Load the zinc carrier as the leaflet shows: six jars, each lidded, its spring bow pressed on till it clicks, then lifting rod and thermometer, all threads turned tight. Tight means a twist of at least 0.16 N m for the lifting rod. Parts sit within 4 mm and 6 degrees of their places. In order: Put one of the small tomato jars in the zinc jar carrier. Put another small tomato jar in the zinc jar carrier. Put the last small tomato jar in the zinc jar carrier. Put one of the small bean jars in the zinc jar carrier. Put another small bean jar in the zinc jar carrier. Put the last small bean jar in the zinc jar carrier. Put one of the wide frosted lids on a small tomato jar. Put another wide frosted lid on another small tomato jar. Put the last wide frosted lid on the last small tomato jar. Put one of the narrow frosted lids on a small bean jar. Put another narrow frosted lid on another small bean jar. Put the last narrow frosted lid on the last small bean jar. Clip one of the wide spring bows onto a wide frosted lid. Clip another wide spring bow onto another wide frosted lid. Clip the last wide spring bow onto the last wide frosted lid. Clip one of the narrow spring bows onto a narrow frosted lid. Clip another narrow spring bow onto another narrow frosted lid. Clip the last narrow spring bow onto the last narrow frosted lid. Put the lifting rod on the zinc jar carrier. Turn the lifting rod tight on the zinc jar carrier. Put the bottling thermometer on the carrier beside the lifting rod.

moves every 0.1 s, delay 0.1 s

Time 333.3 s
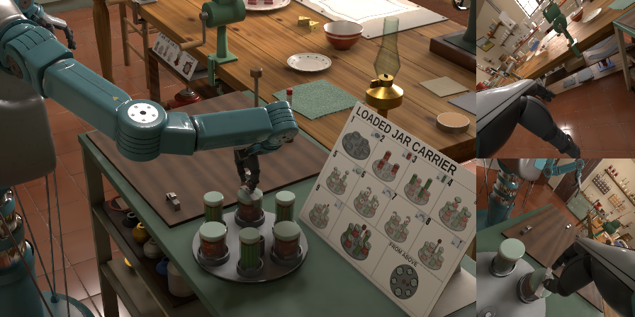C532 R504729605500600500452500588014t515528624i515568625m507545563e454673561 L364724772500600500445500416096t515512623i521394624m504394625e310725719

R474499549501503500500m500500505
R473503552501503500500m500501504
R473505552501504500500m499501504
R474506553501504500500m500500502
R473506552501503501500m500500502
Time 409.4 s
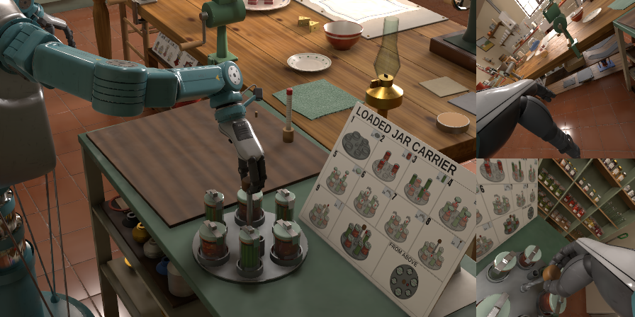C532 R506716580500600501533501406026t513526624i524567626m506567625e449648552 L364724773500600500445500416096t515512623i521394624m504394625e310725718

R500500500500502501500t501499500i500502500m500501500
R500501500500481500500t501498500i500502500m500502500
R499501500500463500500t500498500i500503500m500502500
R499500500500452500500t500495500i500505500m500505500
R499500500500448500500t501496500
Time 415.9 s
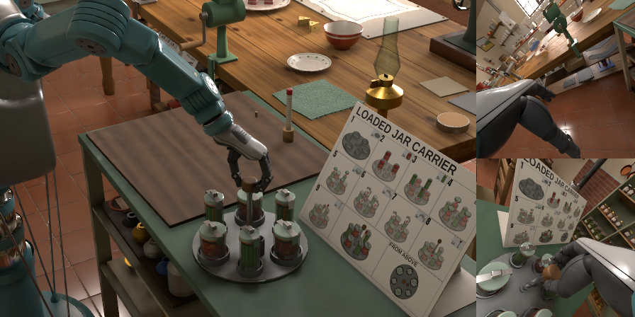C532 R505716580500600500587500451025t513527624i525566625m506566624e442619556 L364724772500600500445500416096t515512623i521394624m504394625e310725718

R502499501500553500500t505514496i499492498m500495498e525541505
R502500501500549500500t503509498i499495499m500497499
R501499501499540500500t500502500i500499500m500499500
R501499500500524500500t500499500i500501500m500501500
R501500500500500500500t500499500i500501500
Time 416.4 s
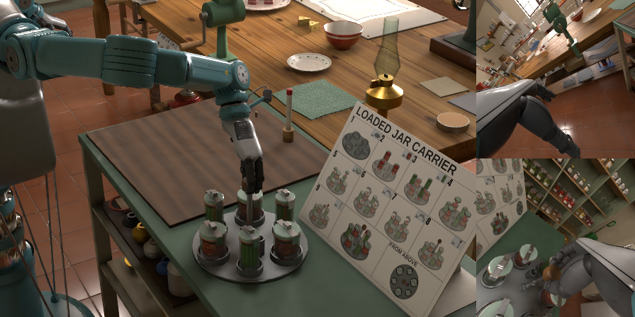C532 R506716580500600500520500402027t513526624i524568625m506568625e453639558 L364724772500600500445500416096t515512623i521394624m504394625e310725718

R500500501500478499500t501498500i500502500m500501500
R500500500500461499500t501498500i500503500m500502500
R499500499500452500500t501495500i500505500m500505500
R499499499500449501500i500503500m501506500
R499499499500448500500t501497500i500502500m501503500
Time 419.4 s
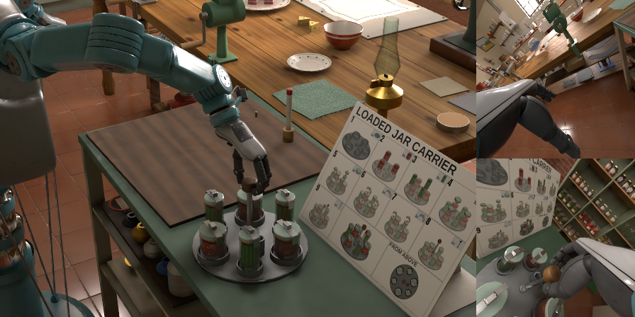C532 R506716580500600499571499430038t513520624i525573625m506574625e446626555 L364724773500600500445500416096t515512623i521394624m504394625e310725718

R499500500500447500500t501505500i499495500m500496500
R500500500500448500500m500495500
R501500499501452500500t500504500i500495500m500495500
R501499499501461500500t500504500i500496500m500495500
R500500500500473500500i500499500m500496500
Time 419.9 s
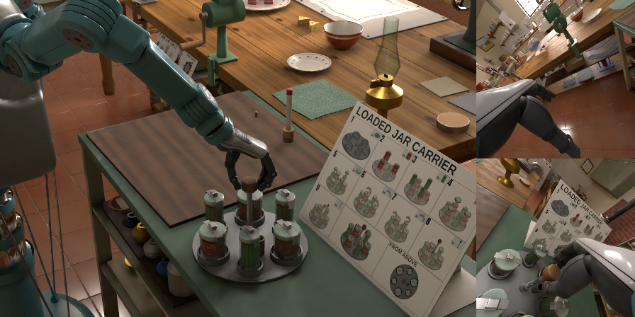C532 R505716579500600500598500522031t515524624i524570626m506570625e438614555 L364724773500600500445500416096t515512623i521394624m504394625e310725718

R500500500500487500500t500503500
Rt501511497i499492498m500495498
Rt502526491i498484495m500487494
R500500501t502524492m500488495
Rt502522493i498485496
R500500501500508500500t502521494i498486497
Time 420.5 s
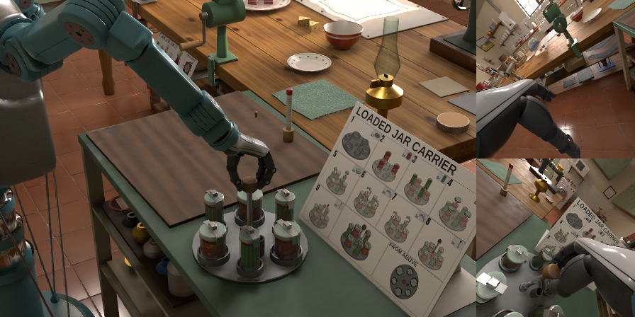C532 R505716579500600500592500538025t515527624i524568625m506567625e438614556 L364724773500600500445500416096t515512623i521394624m504394625e310725718

R500500501500519500500t502520494i498487497m500490497
R500500501500533500500t502518495i498488497m500491497
R501500501500545500500t503517495i499490497m500492497e502509495
R501500501500551500500t503516495
R501500501500553500500
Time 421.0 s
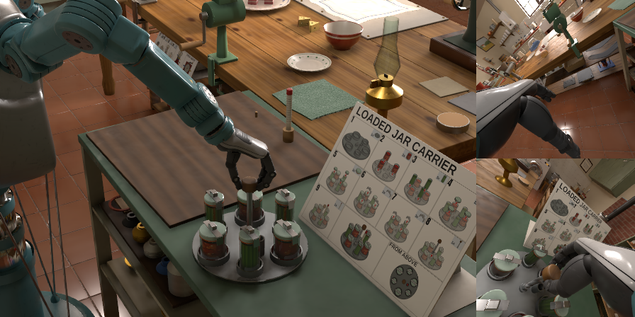C532 R505716579500600500600500496026t514526624i524567626m506567625e438616554 L364724772500600500445500416096t515512623i521394624m504394625e310725718

R501500501500553500500
R501500501500553499500t505519495e525532505
R501500501500553499500t505520494i498490497m499491497
R502500501500552500500t505518496i498491498m499492498
R502500501500544500500t502507499i499496499m500497499
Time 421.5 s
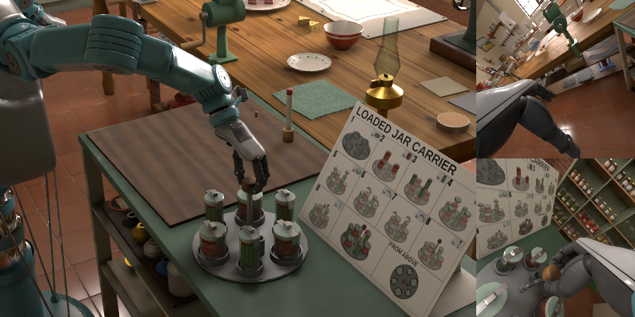C532 R506716580500600500548500412026t513526624i524566625m506567625e450636555 L364724773500600500445500416096t515512623i521394624m504394625e310725718

R501500501500533500500t500499500i501500500m501500500
R501500500500512500500t500498500i500501500m501501500
R501500500500490500500t501498500i500501500m500501500
R500500501499469499500t501498500i500502500m500501500
R499500500500455500500t501496500i500505500m500504499
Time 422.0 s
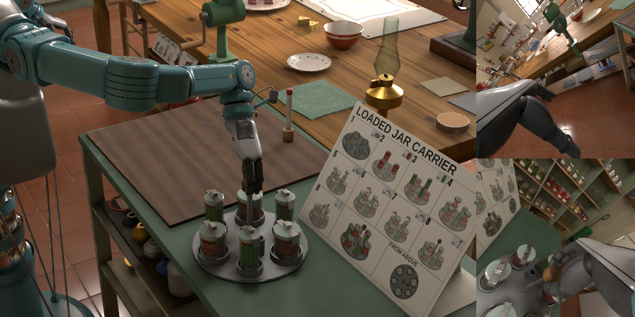C532 R506716580500600500521500402030t512524624i525568626m507569625e452644556 L364724772500600500445500416096t515512623i521394624m504394625e310725718

R499500499500449500500t501496500m500504499
R499499498500448500500t502497501i499504500
R499499499501448500500
R500499500501448501500t501502501i499497500m500499501
R500500500500447500500t501507500i500494500m500496501e484481500
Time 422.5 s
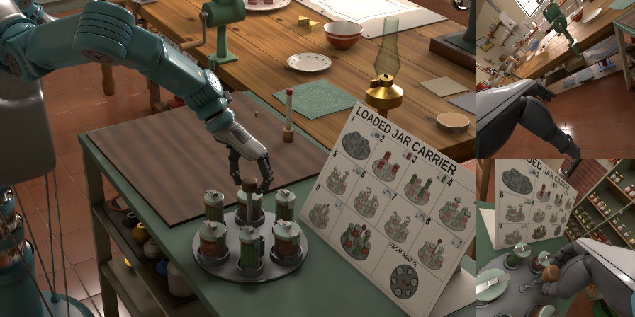C532 R505716580500600500592500461039t514520625i524574626m506574625e439619554 L364724773500600500445500416096t515512623i521394624m504394625e310725718

R501500499500448500500
R500500499500456500500t500505500i500495500m500495500
R500499499501467500500t500504499i500497499m500498499
R501500500501489500500t501516495i499491497m500493497
R501500500500512500500t502527490i498485495m499488495
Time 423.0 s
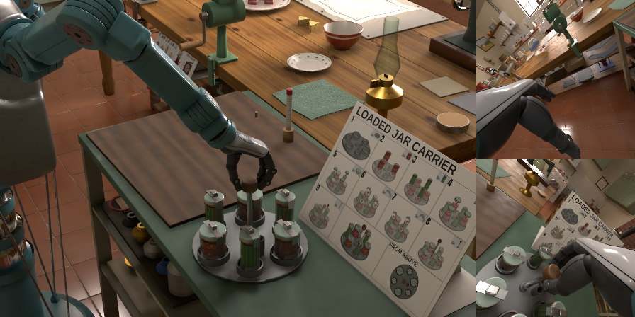C532 R505716579500600500595500532029t515525625i524569626m506569625e438614556 L364724773500600500445500416096t515512623i521394624m504394625e310725719

R501500501500532500500t502527491
R501500501500545500500t504528490i497485496m499488496
R501499501500551499500m500489496e509514497
R501499501500553499500t504526491i498487496m500491497
R502500500500553500500t504523492i498488496m500492497
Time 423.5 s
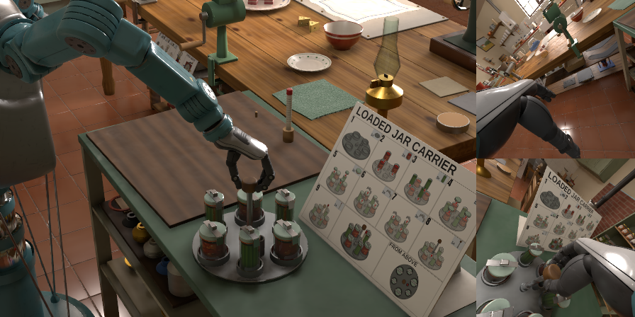C532 R505716580500600500595500469025t514528624i524568625m506567624e440620554 L364724773500600500445500416096t515512623i521394624m504394625e310725718

R502500500500553500500t504520494i498489497m500493498
R502500500500553500500t505518495i498491498m500494498
R502500501499552500500t504515496i499492498m500495498
R502500500499545500500t502507498i500497499m500498499
R501500500500534500500t500499500i500500499m500499500
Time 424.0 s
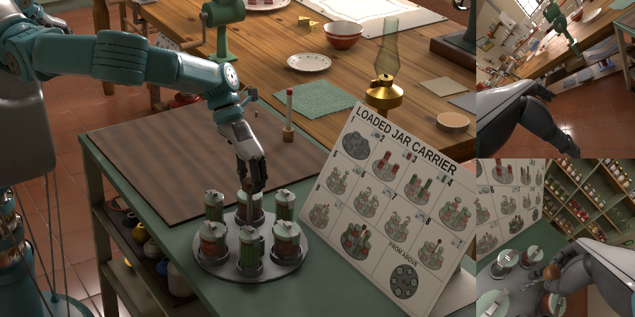C532 R506716580500600500540500408026t513527624i524568625m505568625e450638555 L364724773500600500445500416096t515512623i521394624m504394625e310725718

R501500499500512499500i500501500m500501500e504515502
R500500500500489499500t501498500i500502500m500501500
R500499500500469500500t501498500i500502500m500502500
R500500499500456500500t501496500i500504500m500504500
R499500499500450500500t501495500i500504500m501505500
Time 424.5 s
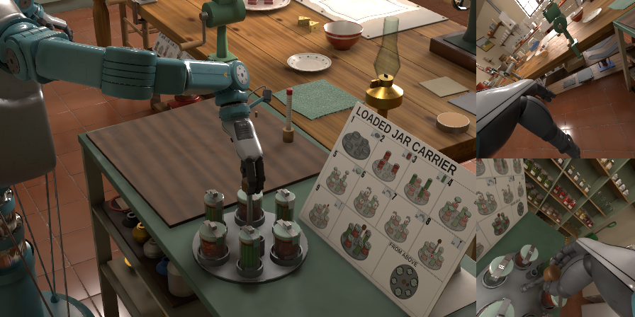C532 R506716580500600500534500406031t513524624i524570625m505570625e451639556 L364724773500600500445500416096t515512623i521394624m504394625e310725718

R498500499500448500500m501503500
R499499500500447500500t501498500m501500500
R500499500501447501500t501502500i500499500
R500500500501448501500t501505500i500496500m500496500
R501500499501448500500m500496500
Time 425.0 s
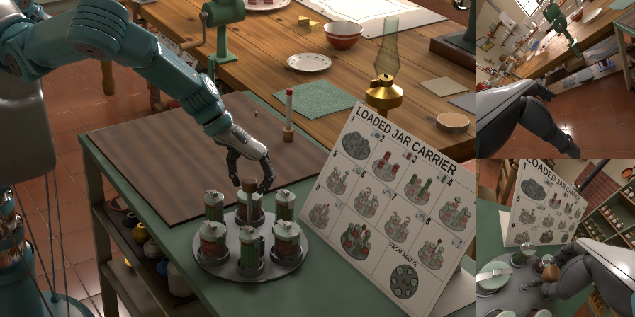C532 R505716580500600500596500470039t515520624i524574625m506574625e440619554 L364724773500600500445500416096t515512623i521394624m504394625e310725718

R500499499500456499500t500504500i499496500m500496500
R500499500500467499500t500503500i499496500m500496500
R501500500501489500500i499499500m500499500
R501501500501511500500t502520494i499490498m500491497
R501501501500532500500t504536485i498482494m499484493e498505494
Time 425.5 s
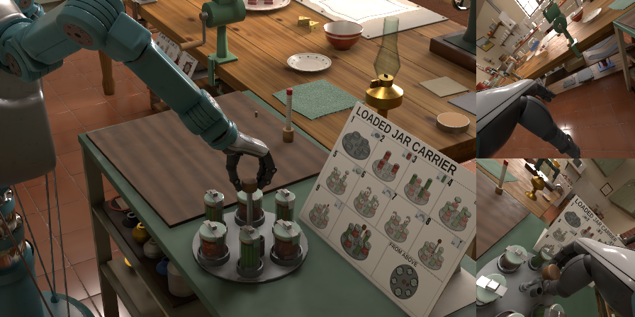C532 R505716579500600500594500533029t515525624i524569625m506569625e438614556 L364724773500600500445500416096t515512623i521394624m504394625e310725718

R501500501500545500500t505540481i498480493m499481492
R501500501500551500500t505538483i497480493m499481492
R501500501500553500500t505536484i497481494m499483493e516519502
R502500501500553500500t506533487i497483495m499484494
R502500501500553500500t506527490i498487496m500487495
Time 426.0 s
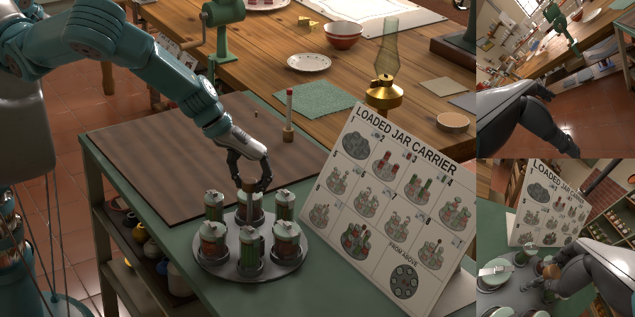C532 R505716580500600500592500460024t513528624i524567625m506567624e440620554 L364724772500600500445500416096t515512623i521394624m504394625e310725718

R502500500500553500500t506521493i499490497m501491497
R502500500500553500500t505515496i499493498m500493498
R502500501499545500500t502507498i499497499m500497499
R502500501499534500500t499500500i499500500m499500500
R501500499500520500500t500499500i500501500m500501500
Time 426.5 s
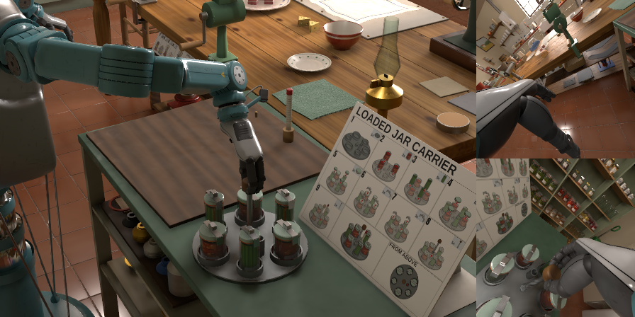C532 R506716580500600500526500403026t513527624i524568625m506568625e452643555 L364724773500600500445500416096t515512623i521394624m504394625e310725719

R500500499500509500500t500499500i500501500m500501500
Rt501499500i500502500m500501500
Rt501496500i500505500m500504500
Rt502493500i500506500m500506500
Rt502495500i500504500m500504500
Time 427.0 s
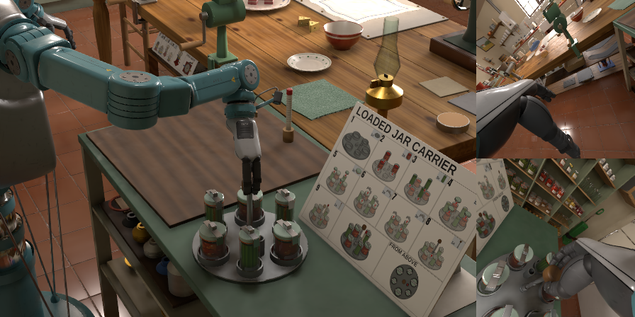C532 R506716580500600500508500400032t512524624i524571625m506571625e453655555 L364724773500600500445500416096t515512623i521394624m504394625e310725719

R500501500500492500500t502498500i500501500m501501500
R500501500500482500500i500499500
R500499500500468500500
R499499500501457500500
R499499499501450500500
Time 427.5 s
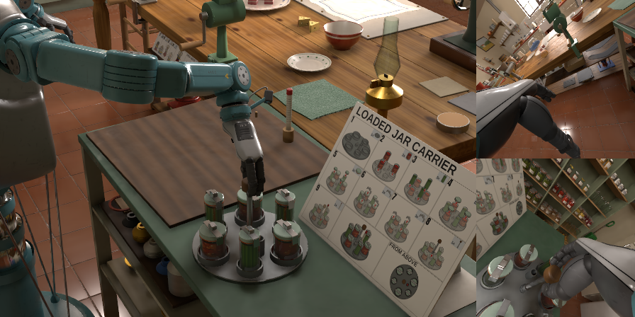C532 R506717580500600499540499408040t515519624i524574625m507574625e450634556 L364724773500600500445500416096t515512623i521394624m504394625e310725719

R499499499501448500500
R499499500500448500500
R499500500500448500500m500499500
R500500500501447500500t500504500i500496500m500495500
R501500500501447500500
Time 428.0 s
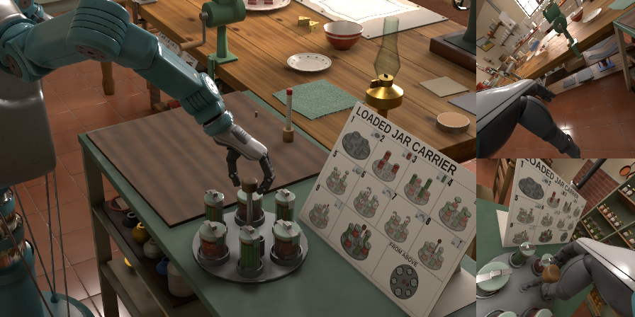C532 R505717580500600499595500468040t515519624i524574625m507574625e440619554 L364724773500600500445500416096t515512623i521394624m504394625e310725718

R500499500500455500500t500504500i500496500m500495500
R500500500500466500500t500503500i500496500m500496500
R500500500501487500500t500503500i500496500m499500500
R500500500501509500500t500503500i500501500m500501500
R500500501501530500500t500500501e498505494
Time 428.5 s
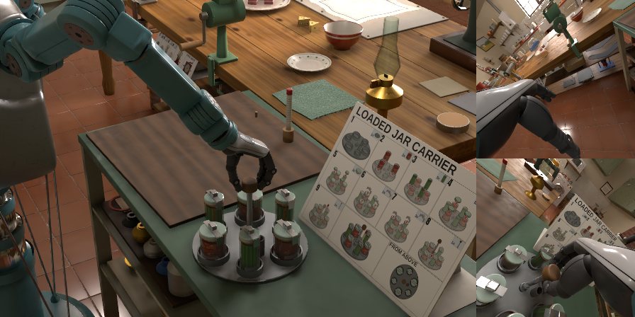C532 R505716579500600500594500533030t515524624i524569625m506568625e438615556 L364724773500600500445500416096t515512623i521394624m504394625e310725719

R501500501500544500500t501510498i499493499m500492498
R501500501500551500500t503527491i498484496m499484494
R501500501500552500500t505540482i497478493m499479491
R501500501500552500500t506536485i498482494m499483493
R501500501499553500500t505533487i498483495m500484494e525532505
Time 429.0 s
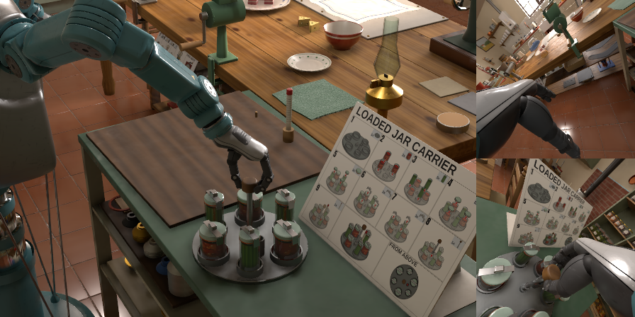C532 R505717579500600501592500461025t513527624i524567625m506566625e440620554 L364724773500600500445500416096t515512623i521394624m504394625e310725718

R502500501499553500500t505528490i498486496m500486495
R502500501500553500500t504521493i498489497m500490496
R502500501500545500500t503510498i499495499m500495498
R502500501500535500500t501500500i500501500m499500500
R501500500500514500500t501499500i500501500
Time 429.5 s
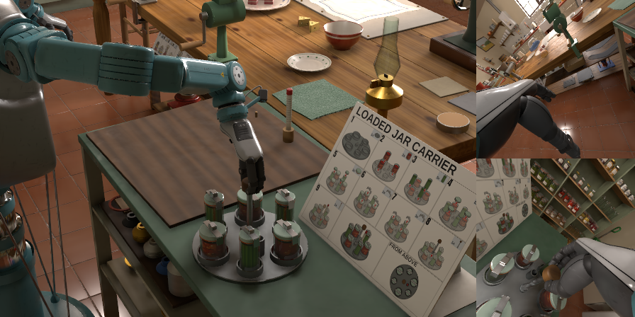C532 R506716580500600500527500404025t512526624i524567625m506567625e452643555 L364724772500600500445500416096t515512623i521394624m504394625e310725718

R500501500500492500500t502499500i500502500m500501500
R500500501500470499500t502498500i500502500
R500500500501456500500t501497500i500504500m500503500
R500499499501450500500t501494500i500505500m500506499
R499499499500448500500t501496500m501506499
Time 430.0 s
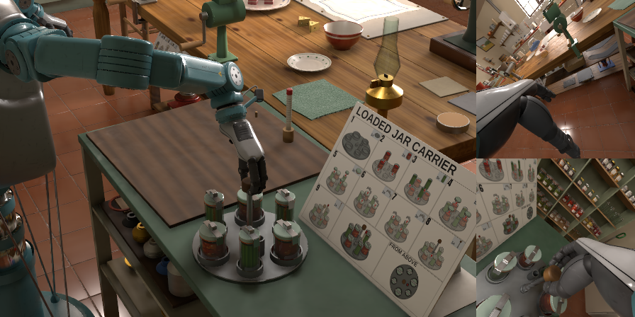C532 R506717580500600500548500412032t513523624i524570625m506570626e449634556 L364724773500600500445500416096t515512623i521394624m504394625e310725718

R499500500500448500500m501503500
R499500500500448500500t501502500i499498500m501500500
R500500500501448500500t501506500i499494500m500496500
R500499500501448500500t501505500m500495500
R501499499500455500500t501504500i500494500
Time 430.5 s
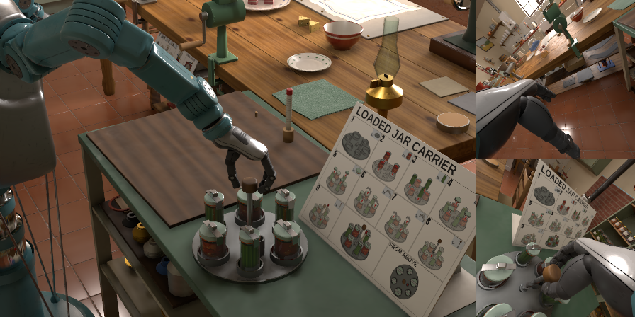C532 R505717580500600500599500486036t514522624i524571626m507574625e438618554 L364724773500600500445500416096t515512623i521394624m504394625e310725718

R501500499500465500500t500504500i500499499m500496500
R500500500501486500500t500501500i500497499m500499500
R500500501501509500500t502519495i499489497m500492497
R501500501500530500500t503531489i498482495m499486495e498505495
R501500501500544500500t503527490i498484495m499488495
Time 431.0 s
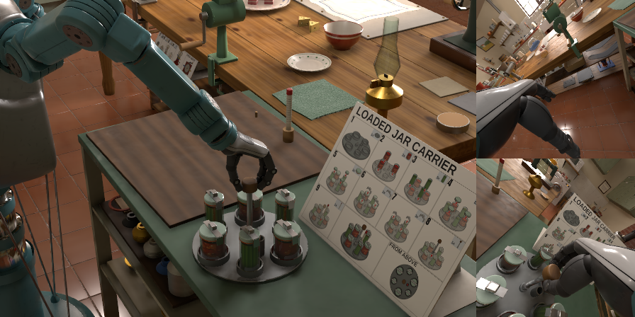C532 R505717579500600500596500528027t515526624i524568625m506569625e437615555 L364724773500600500445500416096t515512623i521394624m504394625e310725718

R501500501500551500500t504529489i497483495m499487495e509513498
R501500501500553500500
R501500501500553500500t506529489
R501500501500553500500t506527491i498485496m500489496
R502500500500553500500t505522493i498487497m500491497
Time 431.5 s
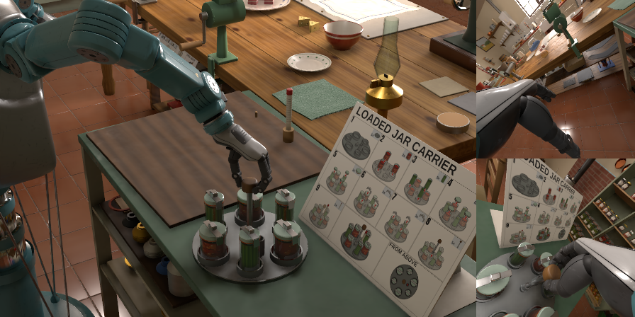C532 R505717580500600500578500437025t513527624i524567625m505567624e445627554 L364724773500600500445500416096t515512623i521394624m504394625e310725718

R502500501500552500500t504517495i498490497m500494498
R502500501499545500500t502508498i499496499m500497499
R502500500500535500500t501500500i500500499m500500499
R501500499500514500500t501499500i500501500m500500499
R501500500500491500500t501499500i500502500m500501500e499478502
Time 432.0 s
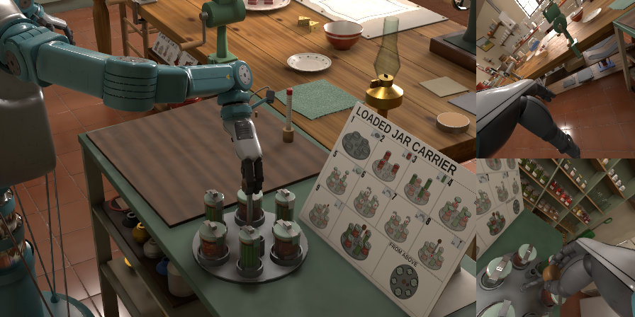C532 R506716580500600500516500401027t512526624i524568625m505568625e452649555 L364724772500600500445500416096t515512623i521394624m504394625e310725718

R500500500500470499500t501499500i500502500m500502500
R500500500500457500500t501497500i500504500m500503500
R499500499500450500500t501493500i500504500m500506500
R499500499500448500500t502494500m501505501
R499499499501447500500t501497500m501501501
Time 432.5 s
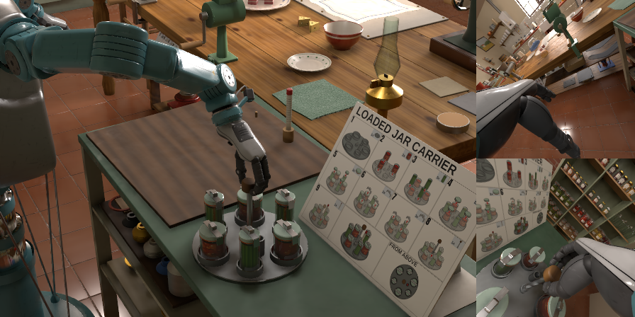C532 R506717580500600500563499422035t514522624i524572625m505572624e447629555 L364724773500600500445500416096t515512623i521394624m504394625e310725718

R499499500501447501500t501502500i499499500m501500501
R500500500500448500500t500506500i499495500m500495500
R500500500500448500500m500495500
R500500499500455500500t500504500i500495500m500495500
R501499499501465500500t500504500i500499500m500495500
